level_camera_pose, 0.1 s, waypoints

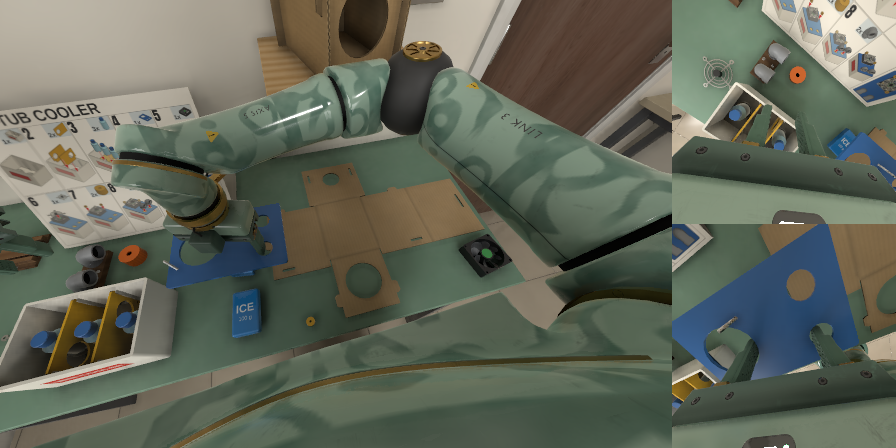R -181 377 179, -1 100 2, 100 1 -2, 73. L -460 307 128, -19 95 23, 76 0 64, 34. Base. Camera 518, 0 85 52, 100 0 0
R455594295499600502600501498073 L385577282481595523576500564034 B500500500

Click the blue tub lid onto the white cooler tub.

R455594295499600502600501498063 B497509500
